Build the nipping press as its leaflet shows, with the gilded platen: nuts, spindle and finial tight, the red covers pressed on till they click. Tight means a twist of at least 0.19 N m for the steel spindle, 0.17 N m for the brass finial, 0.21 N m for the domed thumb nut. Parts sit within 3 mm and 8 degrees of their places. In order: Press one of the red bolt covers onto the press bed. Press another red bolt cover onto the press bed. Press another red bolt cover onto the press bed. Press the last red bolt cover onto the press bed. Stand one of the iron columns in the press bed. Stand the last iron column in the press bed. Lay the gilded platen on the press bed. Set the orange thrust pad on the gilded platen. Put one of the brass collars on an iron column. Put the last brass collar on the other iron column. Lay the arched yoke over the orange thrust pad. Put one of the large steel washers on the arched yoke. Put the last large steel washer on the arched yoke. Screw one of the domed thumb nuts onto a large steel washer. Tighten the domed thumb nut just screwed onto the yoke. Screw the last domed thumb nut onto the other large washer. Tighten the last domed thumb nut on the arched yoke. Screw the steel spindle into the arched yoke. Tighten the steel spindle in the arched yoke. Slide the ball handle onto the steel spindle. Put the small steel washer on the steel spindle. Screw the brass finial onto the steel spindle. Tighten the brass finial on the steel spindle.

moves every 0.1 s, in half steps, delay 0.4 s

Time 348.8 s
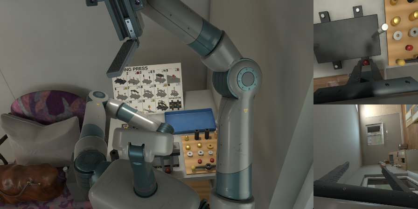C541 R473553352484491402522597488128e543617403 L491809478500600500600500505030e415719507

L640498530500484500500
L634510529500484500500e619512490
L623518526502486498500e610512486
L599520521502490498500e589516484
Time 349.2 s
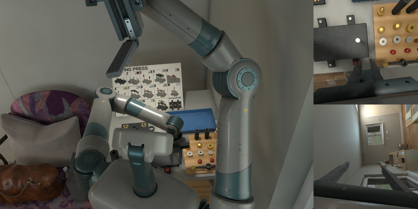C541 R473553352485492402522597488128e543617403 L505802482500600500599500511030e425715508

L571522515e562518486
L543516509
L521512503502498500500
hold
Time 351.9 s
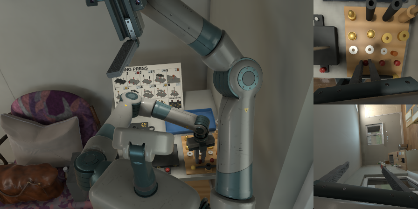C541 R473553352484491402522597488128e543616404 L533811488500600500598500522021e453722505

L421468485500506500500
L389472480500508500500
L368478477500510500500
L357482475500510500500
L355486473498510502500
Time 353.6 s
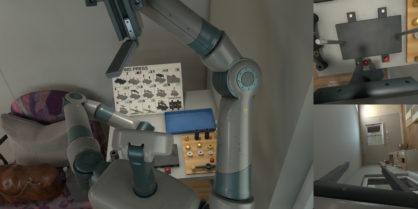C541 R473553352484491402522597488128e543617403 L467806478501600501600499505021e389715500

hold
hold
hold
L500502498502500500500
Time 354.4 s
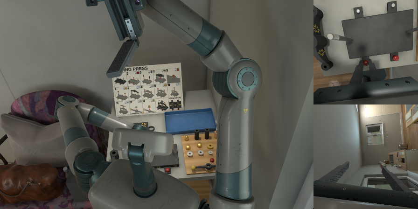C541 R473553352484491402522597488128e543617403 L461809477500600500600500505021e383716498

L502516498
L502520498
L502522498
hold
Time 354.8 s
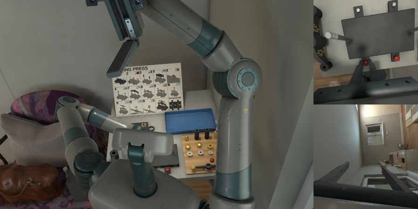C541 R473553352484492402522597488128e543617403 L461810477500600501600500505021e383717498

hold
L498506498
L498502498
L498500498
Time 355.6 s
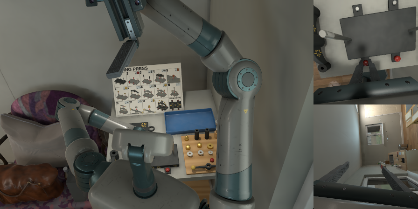C541 R473553352484492402522597488128e543617404 L461812477500600501600500504021e383718498

hold
hold
hold
hold
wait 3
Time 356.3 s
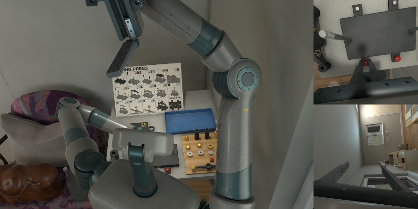C541 R473553352484491402522597488128e543617403 L461812477500600500600500504021e383718498

L500498498500500500510
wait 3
L503494497
L506480499
L516462500
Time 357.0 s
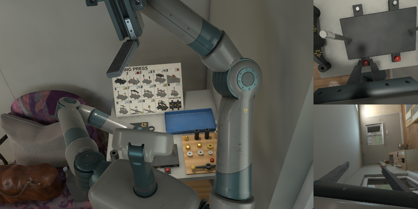C541 R473553352484491402522597488128e543617403 L461812477500600500600500504031e383718497

L546450504
L578446509
L609456512
L629466516e631488542
L637478516e638490539
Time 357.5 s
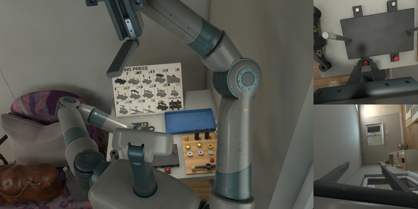C541 R473553352484491402522597488128e543617403 L461810477500600500600500504031e384717498

L639486516
L641492515
L641496515
L641500515
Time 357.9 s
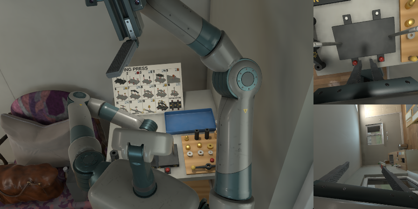C541 R473553352485491402522597488128e543617403 L476803479500600500600500504031e398715504

L643504515
L643506517
L643508517
L641510517
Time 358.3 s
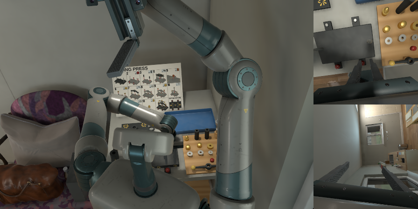C541 R473553352484492402522597488128e543617403 L498801482500600500600500505031e420714508

L637512516e625512474
L626512515e617508472
L612512514e602508471
L584514510e578512474
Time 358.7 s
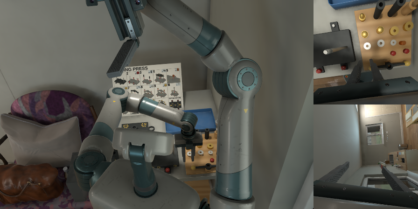C541 R473553352485492402522597488128e543617403 L524803486500600500600500505031e447717507

L557512506e551514480
L530508504
hold
L504500499
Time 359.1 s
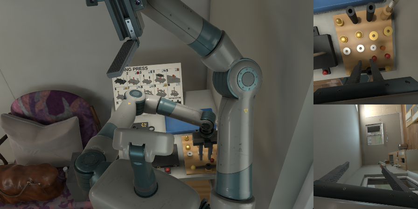C541 R473553352484492402522597488128e543617403 L541805488499600500600501504031e460718503

hold
hold
hold
L500504498
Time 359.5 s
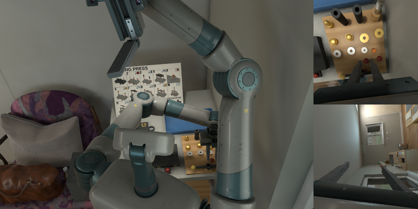C541 R473553352485492402522597488128e543617403 L548807489500600500600500505031e467719501

L500512500
L500518500
L500520498500502500500
L500520498
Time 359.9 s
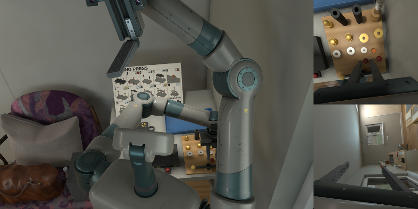C541 R473553352484491402522597488128e543617403 L549807489500600500600500504031e467720501

L500516498
L500510498500500500500
hold
hold
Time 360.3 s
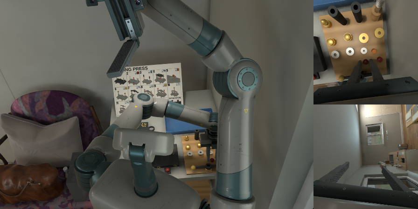C541 R473553352484491402522597488128e543617403 L549809489500600500600500504031e467721501

hold
L502498498500500500469
hold
hold
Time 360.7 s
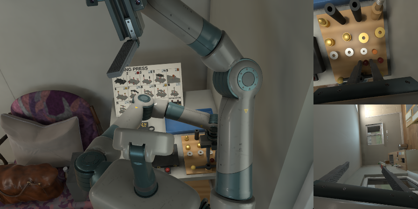C541 R473553352484491402522597488128e543617403 L549811489500600500600500504031e467722500

hold
L498496498
L491482504
L477468515
L451460538500496500500
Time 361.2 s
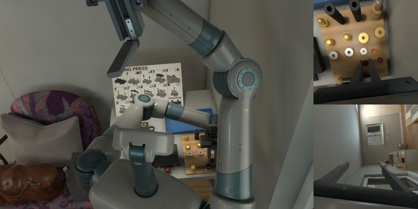C541 R473553352484491402522597488128e543617403 L549811489500600500600500504021e467722500

L423462560500494500500
L400468576500492500500
L385474581500492502500
L374482580500492502500
L372486576500492502500
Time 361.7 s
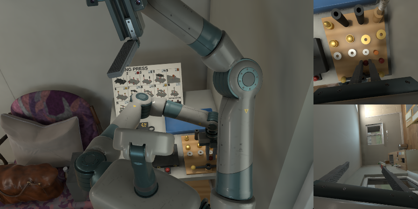C541 R474553352484491402522597488128e543617403 L546808492500600500600500504021e464720502

L366490569500492502500
L365494563500492500500
L360496554498492500500e373486500
L357500549498492500500
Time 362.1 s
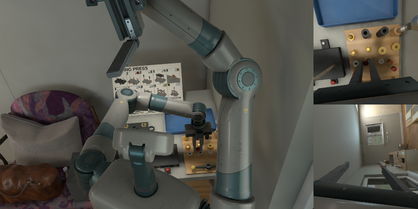C541 R473553352484491402522597488128e543617403 L529804504500600500600500509021e446717507

L355502539500492502500
L351504532500492502500
L350508524500490502500
L352510515
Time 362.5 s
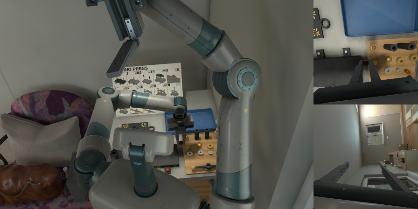C541 R473553352484491402522597488128e543617403 L507803515501600500599499513021e425715508

L361514509500492502500
L374516506
L404520501
L434522498500498500500
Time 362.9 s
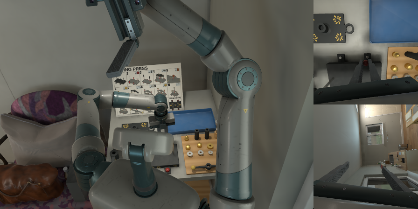C541 R473553352484491402522597488128e543617403 L484804522500600500598500517021e404714505

L465516498
hold
hold
hold
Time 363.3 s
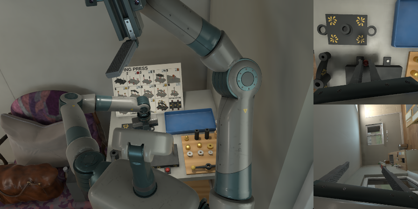C541 R473553352484491402522597488128e543617403 L463807523500600500598500521021e386714499

hold
hold
L499502496
L499506496
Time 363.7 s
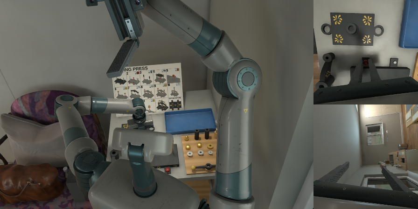C541 R473553352484491402522597488128e543617403 L459809523500600500598500521021e382715498

L499510496
L502512498
L502514498e509502504
L502514498
L500512498
L500512498
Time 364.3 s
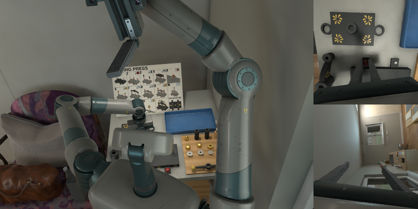C541 R473553352484491402522597488128e543617403 L459810523500600500598500521021e382715497

hold
hold
L500504498
L500500498
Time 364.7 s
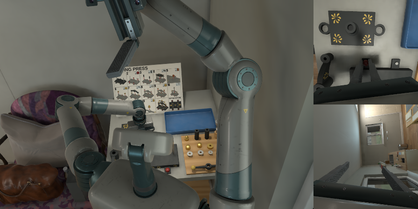C541 R473553352484492402522597488128e543617403 L459812523500600500598500521021e383715498

hold
hold
hold
L502498498
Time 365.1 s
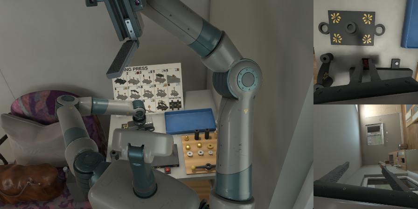C541 R473553352484492402522597488128e543617404 L459812523500600500598500521021e383715498

hold
hold
hold
hold
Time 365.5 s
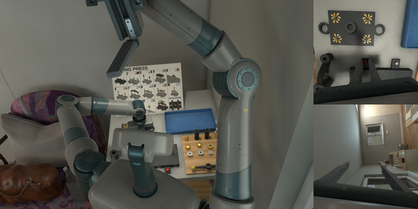C541 R473553352484491402522597488128e543617403 L459812523500600500598500521021e383715498

hold
hold
hold
L502498498500500500510
L502498498500500500509
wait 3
L501486496
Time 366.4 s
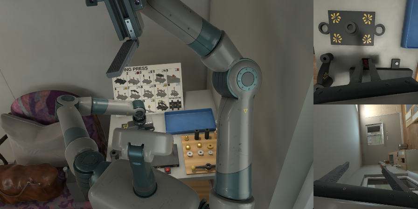C541 R473553352484491402522597488128e543617403 L459812523500600500598500521021e383715498

L505470495
L528454489500510500500
L559444480502522500500
L591444469502534498500
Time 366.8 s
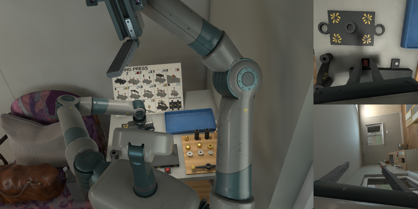C541 R473553352484491402522597488128e543617403 L459812523500600500598500521030e383715498

L612452460503542497500
L626460457503546497500e592486535
L632468456503546497500
L633476454503548497500
